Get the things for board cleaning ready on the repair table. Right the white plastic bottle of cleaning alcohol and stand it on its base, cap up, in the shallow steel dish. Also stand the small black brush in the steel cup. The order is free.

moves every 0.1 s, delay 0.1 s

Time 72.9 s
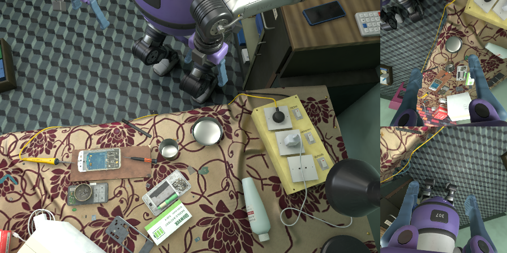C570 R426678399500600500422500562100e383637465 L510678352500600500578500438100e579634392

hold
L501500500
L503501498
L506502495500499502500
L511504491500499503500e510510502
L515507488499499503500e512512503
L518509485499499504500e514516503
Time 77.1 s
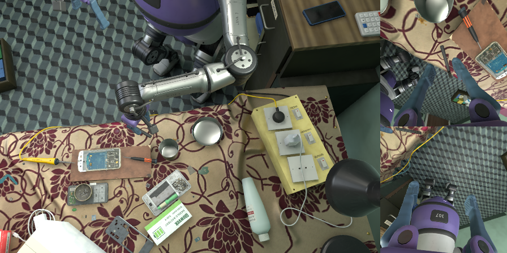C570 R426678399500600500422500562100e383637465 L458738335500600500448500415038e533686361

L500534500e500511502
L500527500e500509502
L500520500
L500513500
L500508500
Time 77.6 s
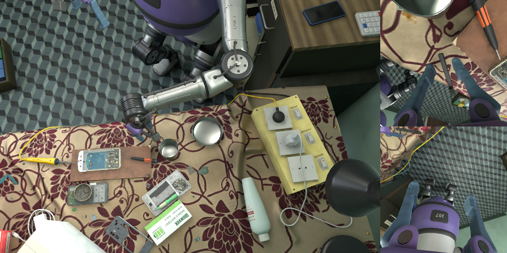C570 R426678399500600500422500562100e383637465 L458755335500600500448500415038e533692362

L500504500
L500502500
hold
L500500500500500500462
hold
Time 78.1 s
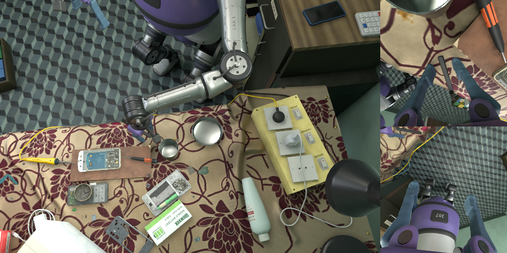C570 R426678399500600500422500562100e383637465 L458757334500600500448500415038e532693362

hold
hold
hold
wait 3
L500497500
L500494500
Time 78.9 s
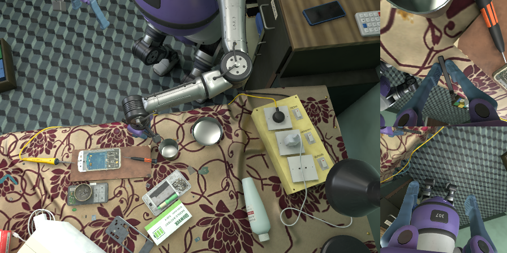C570 R426678399500600500422500562100e383637465 L458757335500600500448500415009e532693362

L500489499499501499500
L500484498498502497500
L499477496497504495500
L500473494496505493500
L501471491494507491500
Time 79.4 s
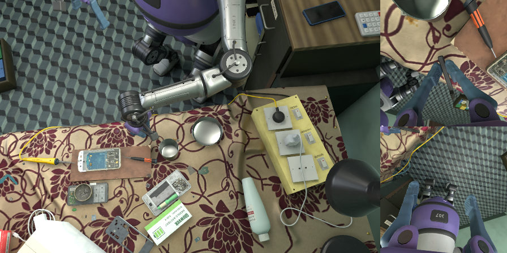C570 R426678399500600500422500562100e383637465 L458748333505600496444500417009e530688361

L502471488492510490500
L504472486491511489500
L507474485490510489500e493482499
L508476485489510489500e495481499
L510477484489511490500
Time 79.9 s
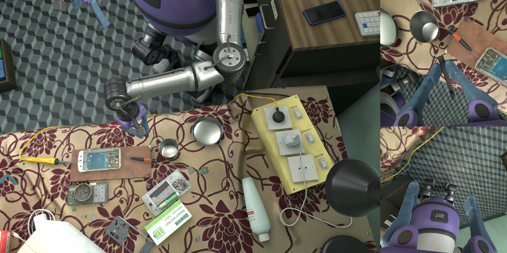C570 R426678399500600500422500562100e383637465 L460734327520596481431500427009e525681361

L512479483489511490500
L514481483488510491500
L515484484488510491500
L516485484488511492500
L516487484487511492500
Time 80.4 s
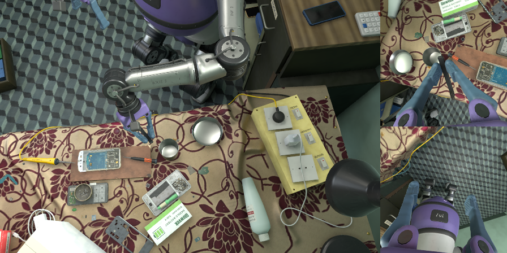C570 R426678399500600500422500562100e383637465 L467723318531584455418500443009e528674360

L517489485487510493500
L516490486487510494500
L517491487487511494500
L517493489486511494500
L516494491487510495500
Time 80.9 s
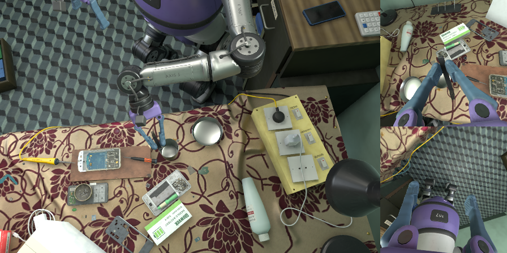C570 R426678399500600500422500562100e383637465 L476717310529566430408500461009e539672361

L513496493489508497500
L510497495490507498500
L507498497493505498500
L504499498496503499500
hold
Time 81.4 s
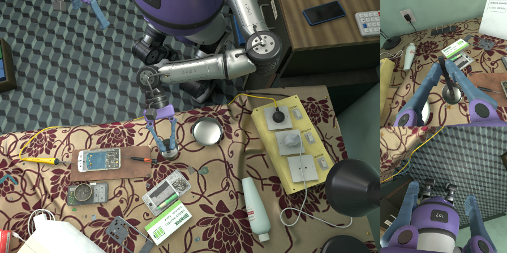C570 R426678399500600500422500562100e383637465 L483715307521548415403500475009e549672363

hold
hold
L501504500
L501509500
L500517500
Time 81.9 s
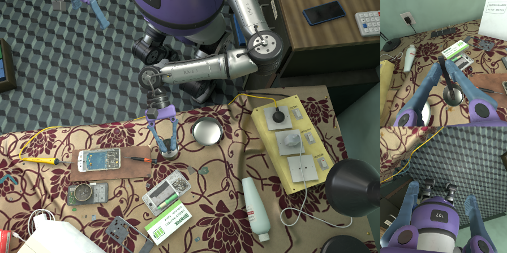C570 R426678399500600500422500562100e383637465 L483715307521547414403500477009e550673363

L500524500e495505499
L500527500
L500527500
L500523500
L500517500
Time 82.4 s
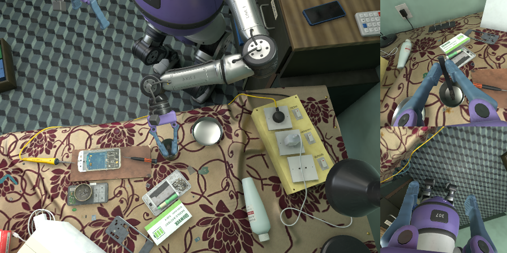C570 R426678399500600500422500562100e383637465 L483729306521547414403500476009e547678362

L500510500
L500506500500500500520
hold
hold
hold
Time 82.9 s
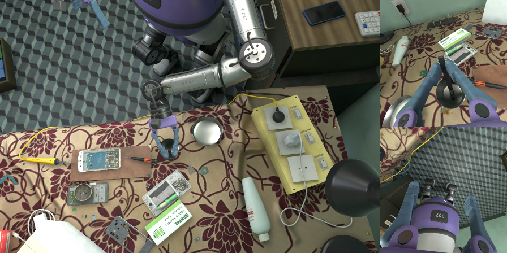C570 R426678399500600500422500562100e383637465 L483733306521547414403500476026e546679362

hold
hold
L499498503500500500506
L498495507500500500521
L497490511
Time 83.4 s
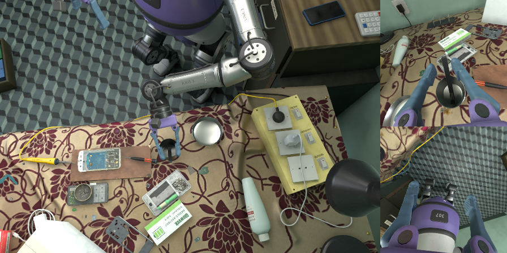C570 R426678399500600500422500562100e383637465 L483733307521547414403500476035e546679362

L497486515500500500516
L499481517
L502477515501500500509
L509478506503500500500
L517482496504500500503
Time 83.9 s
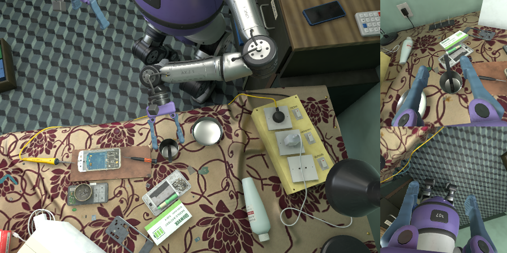C570 R426678399500600500422500562100e383637465 L482724315520548414403499477073e548676363

L526489485506500501500
L533496476508500502504
L538501471508500502500e534495514
L540505471509500502500
L540507470509500502500
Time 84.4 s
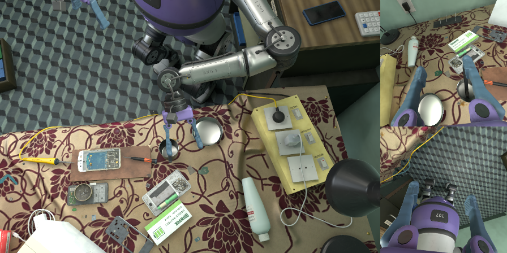C570 R426678399500600500422500562100e383637465 L497719306519558421403500477080e564673368

L540508470508501502500
L540510470508501502500
L540511471509500502503
L539513471509500502500
L538514471508500502500
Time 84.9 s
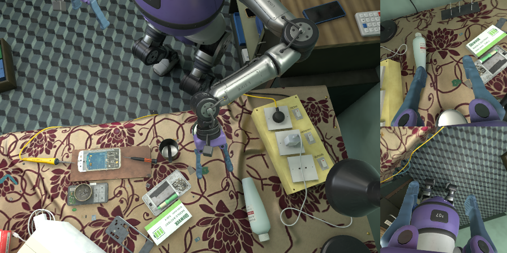C570 R426678399500600500422500562100e383637465 L520724290516571432403500477080e575674375

L538516471508501502500
L538517472508501502500e495500498
L537518473508500501500e491500494
L535518474507500501500e486503491
L530517477506500501500e483504490
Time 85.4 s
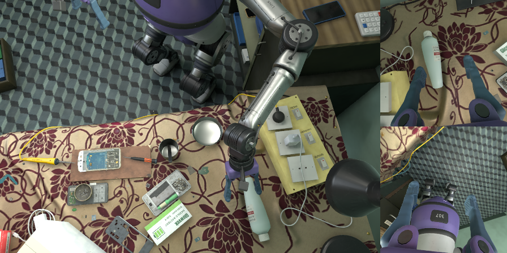C570 R426678399500600500422500562100e383637465 L541733274513582444402500478083e573675374

L523514482505500501500
L515509488503500501500
L509506493502500500500
L505503497
hold
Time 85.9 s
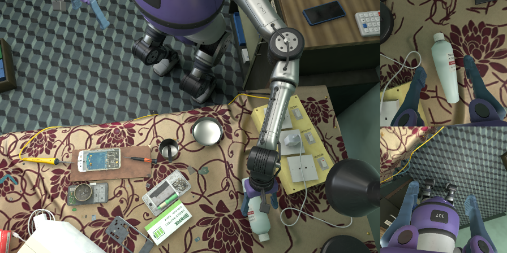C570 R426678399500600500422500562100e383637465 L553740266511587451402500478083e565677369

L500500500
hold
L500501499
L500504499
L500508498
L501515495
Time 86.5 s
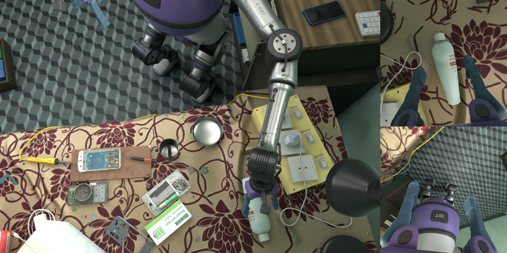C570 R426678399500600500422500562100e383637465 L553741265511587451402500478083e565678369

L502521493
L501523492
L501521493
L501517495
L501512496
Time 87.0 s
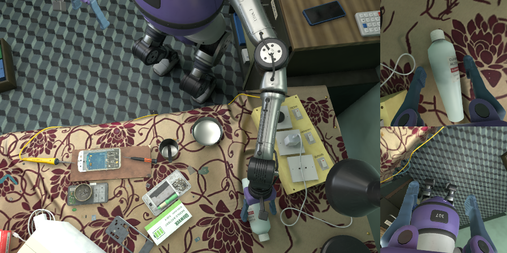C570 R426678399500600500422500562100e383637465 L554752261511587452402500478083e555685365

L501507497
L500505499
L500503499
hold
hold
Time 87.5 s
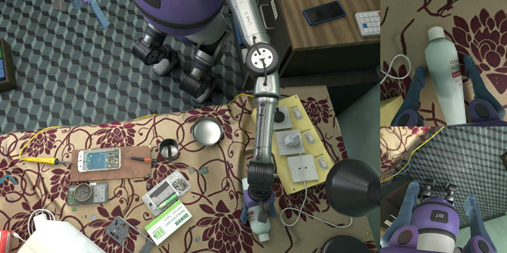C570 R426678399500600500422500562100e383637465 L555755260511587452402500478083e552687365

hold
L500500500500500500461
hold
hold
hold
hold
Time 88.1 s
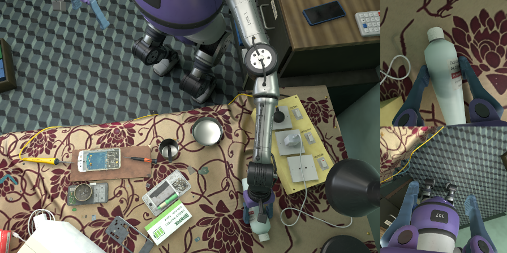C570 R426678399500600500422500562100e383637465 L554756260511587451402500478061e551688365

hold
hold
hold
L500498500
L500494500
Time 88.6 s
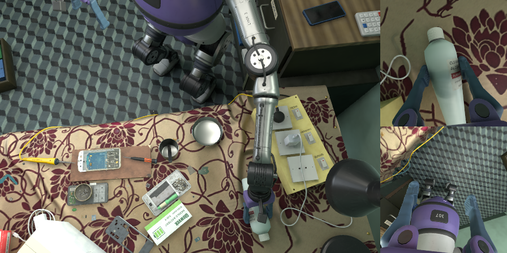C570 R426678399500600500422500562100e383637465 L554756260511587452402500478061e552687365

L499487502498500500500
L497482504496501499500
L494476508493501499500
L490473513490502498500
L486472518487502498500
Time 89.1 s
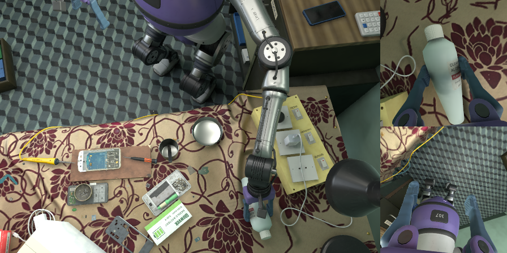C570 R426678399500600500422500562100e383637465 L553746263512582444402501479059e567679370

L483473521484503498500
L480475524482503499500
L480476525482502498500
L480477526481503498500
L481478528481503498500
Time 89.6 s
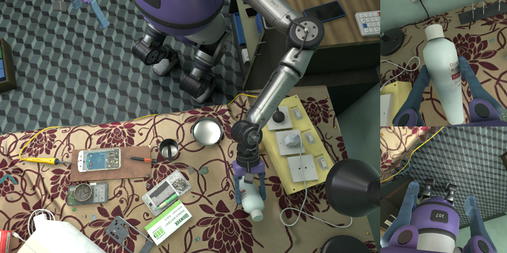C570 R426678399500600500422500562100e383637465 L544733274513562423401501484059e582677380

L482480530481503498500
L482481530481503498500
L483483531482503498500
L483485532482503498500
L483487534481503498500
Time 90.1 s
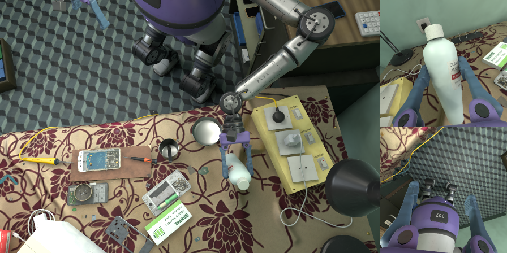C570 R426678399500600500422500562100e383637465 L533721292509528404400500491059e590677388

L484488535481503499500
L484490536481503499500
L484493537481503499500
L484495538481503499500
L485497538481503500500e485509485
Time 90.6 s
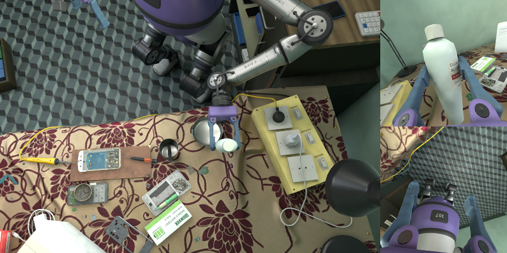C570 R426678399500600500422500562100e383637465 L525716310503496400400500497059e589678387

L486500538480503500500e478511481
L486501537481502500500e477516482
L488504533484502500500e480518486
L491505528487501500500e483519490
L494504519490501500500e488515494
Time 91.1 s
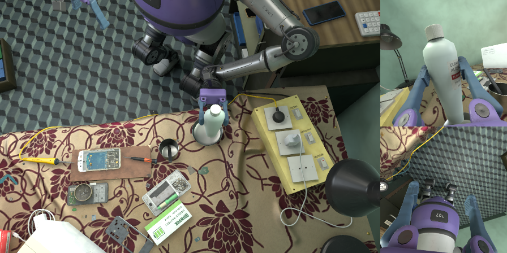C570 R426678399500600500422500562100e383637465 L517716331497463407400499503059e580685379

L496503512494500499500e492511497
L498502506497500499500
hold
hold
hold
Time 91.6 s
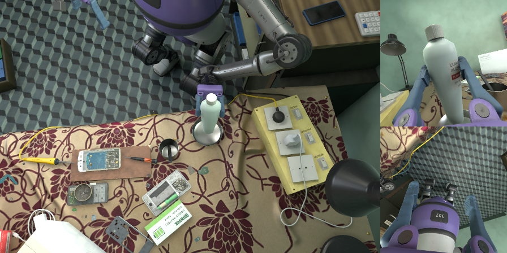C570 R426678399500600500422500562100e383637465 L515717337496453412400500504059e576690377

L500501498501500500500
L500503497503500500500
L499504497504500500500
L499505497505500500500e503502503
L499505496505500500500e505502504
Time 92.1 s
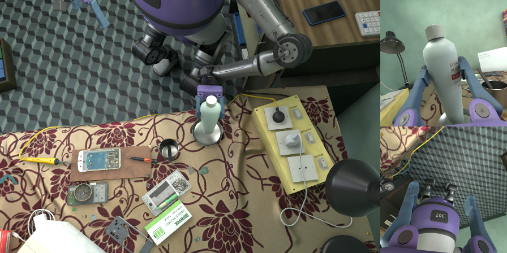C570 R426678399500600500422500562100e383637465 L515718336496457410400500504059e577690378

L500505497505500499500
L500505497505500499500
L499505497505500500500
L499505496504500500500
L499505496504500500500
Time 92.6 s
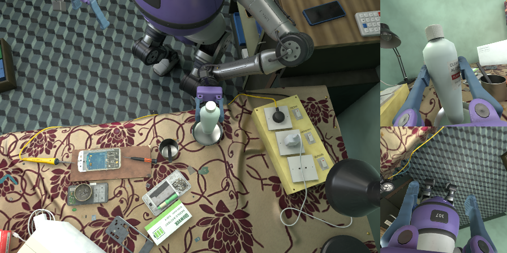C570 R426678399500600500422500562100e383637465 L514721334496465406400500504059e578690379

L500505498503500500500
L500505500
L500505500
L500505500
L500506500
